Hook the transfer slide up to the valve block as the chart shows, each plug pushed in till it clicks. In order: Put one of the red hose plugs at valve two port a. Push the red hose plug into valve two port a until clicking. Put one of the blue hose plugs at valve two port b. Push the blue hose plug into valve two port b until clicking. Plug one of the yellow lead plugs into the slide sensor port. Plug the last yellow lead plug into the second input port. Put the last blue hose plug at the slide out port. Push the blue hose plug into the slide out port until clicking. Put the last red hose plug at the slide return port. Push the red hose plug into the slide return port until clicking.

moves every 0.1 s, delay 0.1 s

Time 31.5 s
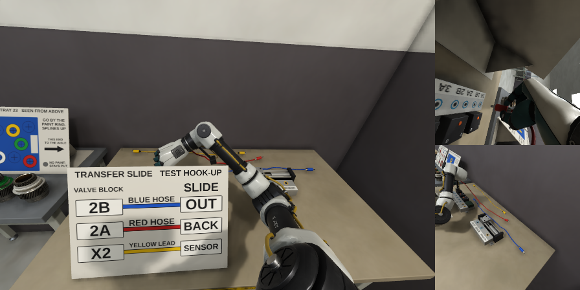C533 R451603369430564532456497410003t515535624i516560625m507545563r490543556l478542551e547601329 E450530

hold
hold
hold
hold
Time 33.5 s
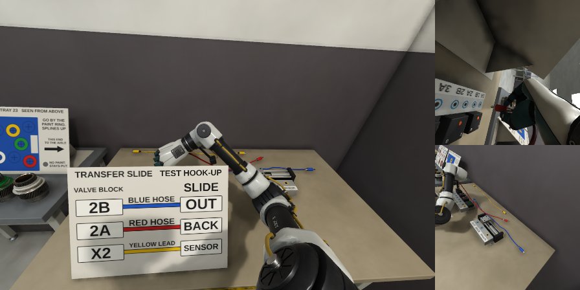C533 R451603369430564532456497410003t515535624i516559625m507545563r490543556l478542551e547601329 E450530

hold
hold
hold
hold
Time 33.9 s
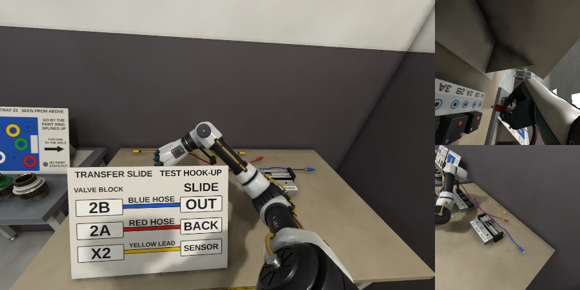C533 R451603369430564532456497410003t515535624i516559625m507545563r490543556l478542551e547601329 E450530

hold
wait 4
R500507501499500496500
R500517503497500493500
R500523504496499491500
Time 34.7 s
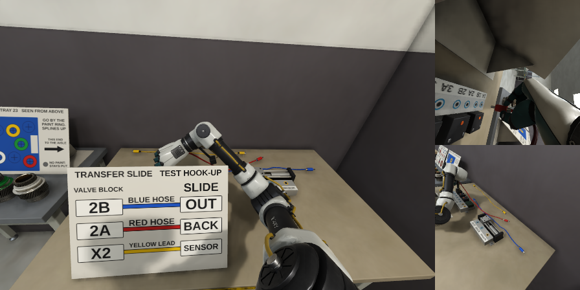C533 R451607370433568531456498410003t515535624i516559625m507545563r490543556l478542551e544603329 E450530

R500522504497499491500
R501518503499500494500
R501515502i503485495
R502513501
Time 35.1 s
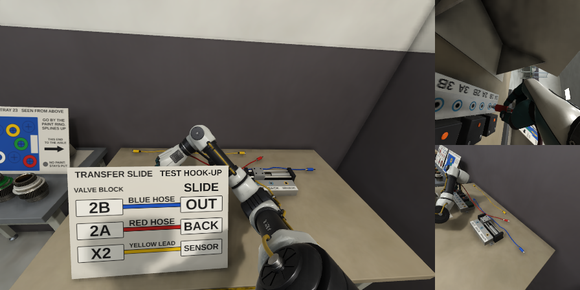C533 R451615372439574529456499410003t515535624i516559625m507545563r490543556l478542551e539606328 E450530

R501511500500500499500
R500509499t502514495
R499505499t502516495i502484494
R500503499
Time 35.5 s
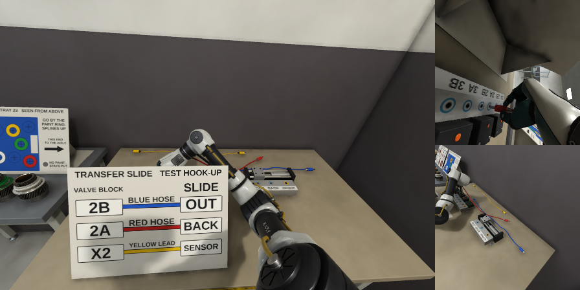C533 R451619372439574528456499410003t515534624i517559626m507545563r490543556l478542551e539607327 E450530

R500502499
R501502499
R500502499
R500501499
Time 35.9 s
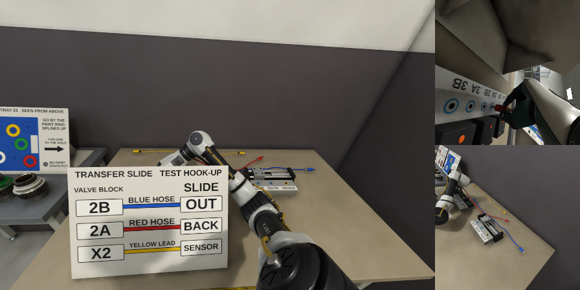C533 R451621372439574528456499410002t515535624i517559625m507545563r490543556l478542551e539608326 E450530

R500501499t501517494i502482493
R500501499t502521492i503479491
Rt503524491i504476490
Rt504527489i505473488
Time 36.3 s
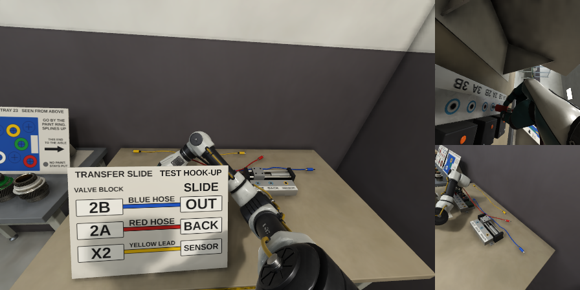C533 R451621372439574528456499410002t515535624i517559625m507545563r490543556l478542551e538608326 E450530

Rt504529486i504470485
Rt505533484i507468483
hold
Rt505532485
